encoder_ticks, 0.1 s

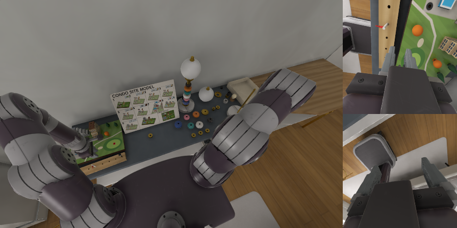R joints 69 8 52 120 -16 -1 -38, 139 -389 140, 1 -1 -100, -26 -97 1, 94. L joints 21 45 11 117 -4 6 74, 373 314 113, 1 1 -100, 100 2 1, 23. Torso joints 765. Base. Camera 8 -24 868, 52 -19 -83, -34 -94 0
2830,2141,2640,3411,1869,2041,1613,94,2293,2563,2168,3377,2002,2121,2888,23,765,0,0,2048

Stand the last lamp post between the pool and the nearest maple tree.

2831,2145,2636,3414,1868,2039,1613,94,2184,2519,2246,3412,1984,2057,3017,23,765,0,0,2048
